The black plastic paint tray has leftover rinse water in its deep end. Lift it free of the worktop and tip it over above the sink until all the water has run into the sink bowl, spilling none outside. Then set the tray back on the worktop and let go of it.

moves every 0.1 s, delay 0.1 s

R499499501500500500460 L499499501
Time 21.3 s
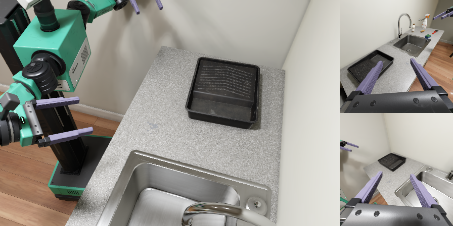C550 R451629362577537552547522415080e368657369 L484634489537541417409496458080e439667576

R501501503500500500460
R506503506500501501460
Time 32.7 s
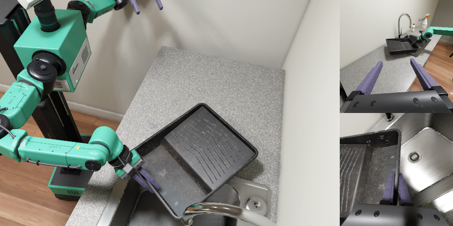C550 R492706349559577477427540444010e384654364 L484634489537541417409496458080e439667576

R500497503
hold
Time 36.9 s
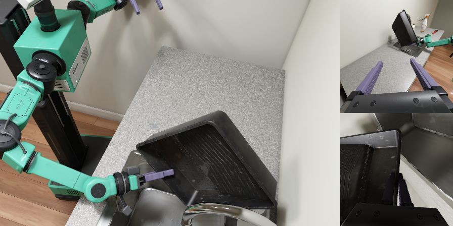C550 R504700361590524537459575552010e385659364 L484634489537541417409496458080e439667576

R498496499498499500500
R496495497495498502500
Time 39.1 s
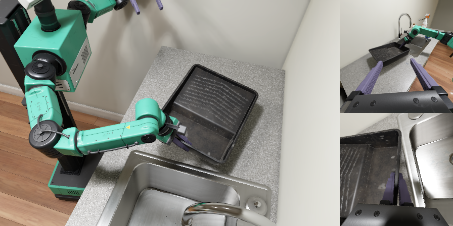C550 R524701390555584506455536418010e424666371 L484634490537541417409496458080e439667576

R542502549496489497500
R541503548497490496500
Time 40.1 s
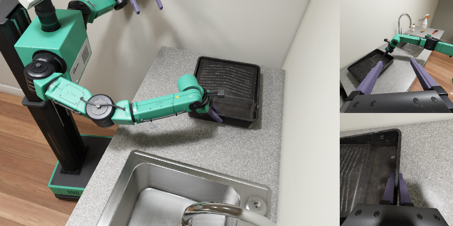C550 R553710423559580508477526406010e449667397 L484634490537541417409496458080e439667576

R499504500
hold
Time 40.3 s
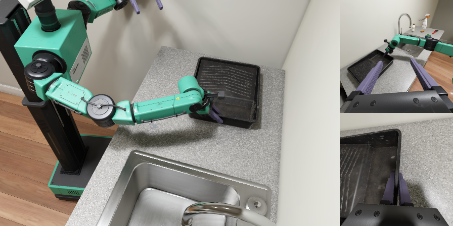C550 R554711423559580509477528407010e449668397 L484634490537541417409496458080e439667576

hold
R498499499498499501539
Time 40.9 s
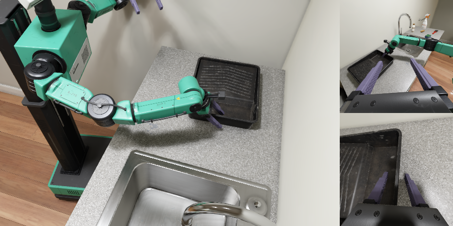C550 R554711423558581508478526406049e449668397 L484634490537541417409496458080e439667576

R494493499
R490487498
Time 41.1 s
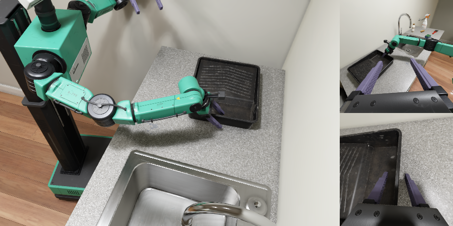C550 R553711423558581508477526406049e449667396 L484634490537541417409496458080e439667576

R483476497
R477465497
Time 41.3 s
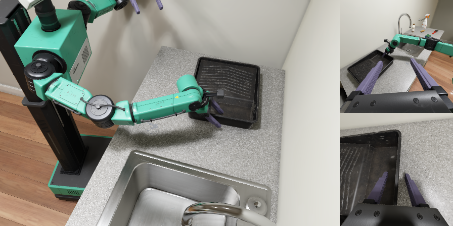C550 R551708422558581508477526406049e447666393 L484634490537541417409496458080e439667576

R473457497
R473453497
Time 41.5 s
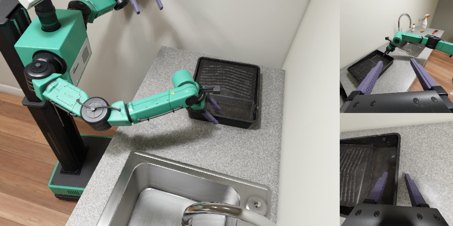C550 R546699422559581508477526406049e444663388 L484634490537541417409496458080e439667576

R475454497
R479458497
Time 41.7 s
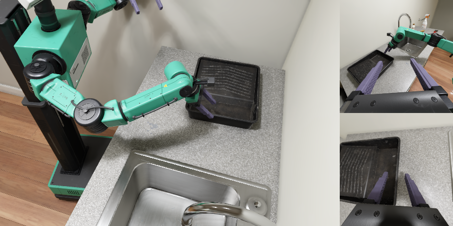C550 R540689421559580508477526406049e442660385 L484634490537541417409496458080e439667576

R485469498
R490480499
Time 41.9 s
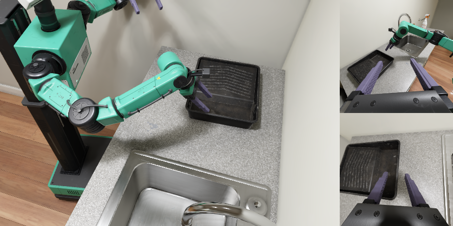C550 R536681420559580508477526406049e441657384 L484634490537541417409496458080e439667576

R495491499
hold
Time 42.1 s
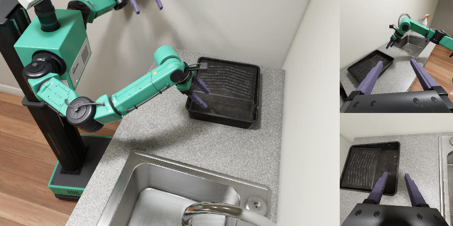C550 R534678420558581508477526406049e440656384 L484634490537541417409496458080e439667576

R499499500
hold
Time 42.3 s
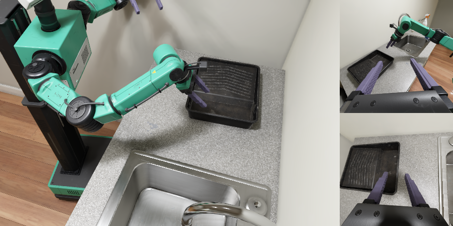C550 R535678420558581508477526406049e440656384 L484634490537541417409496458080e439667576

hold
hold
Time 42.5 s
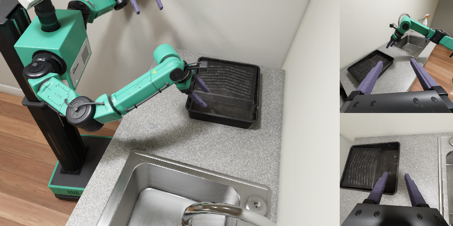C550 R535678420558581508477526406049e440656384 L484634490537541417409496458080e439667576

hold
R498500499
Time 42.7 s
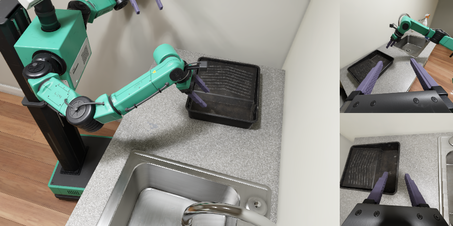C550 R534678420558581508477526406049e440656384 L484634490537541417409496458080e439667576

hold
hold
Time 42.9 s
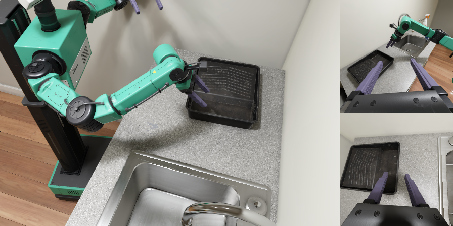C550 R534678420558581508477526406049e440656384 L484634490537541417409496458080e439667576

hold
hold
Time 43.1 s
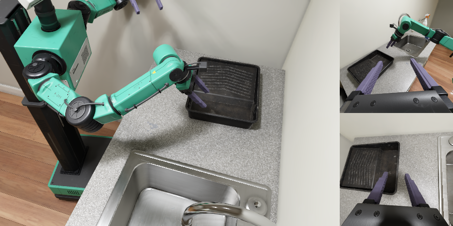C550 R534678420558581508477526406049e440656384 L484634490537541417409496458080e439667576

hold
hold
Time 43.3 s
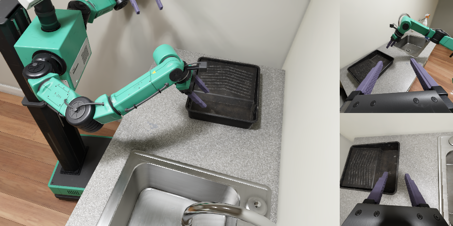C550 R534678420558581508477526406049e440656384 L484634490537541417409496458080e439667576

hold
hold
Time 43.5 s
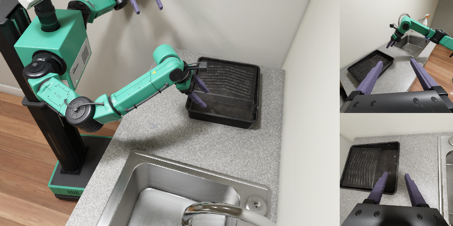C550 R534678420558581508477526406049e440656384 L484634490537541417409496458080e439667576

hold
hold
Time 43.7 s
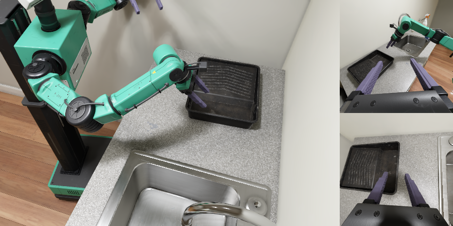C550 R534678420558581508477526406049e440656384 L484634490537541417409496458080e439667576

hold
hold
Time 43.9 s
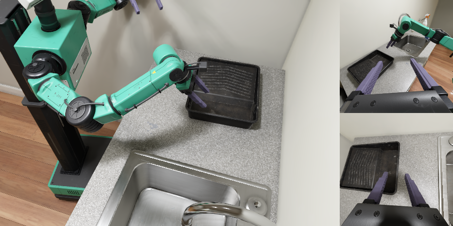C550 R534678420558581508477526406049e440656384 L484634490537541417409496458080e439667576

hold
hold
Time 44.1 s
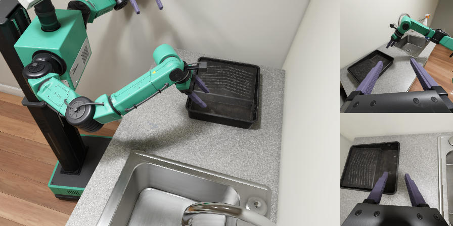C550 R534678420558581508477526406049e440656384 L484634490537541417409496458080e439667576

hold
hold
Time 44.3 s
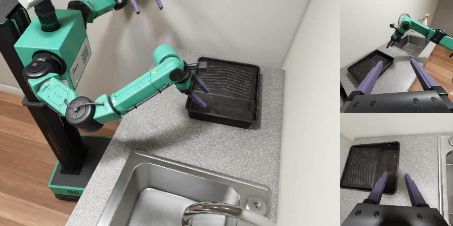C550 R534678420558581508477526406049e440656384 L484634490537541417409496458080e439667576

done
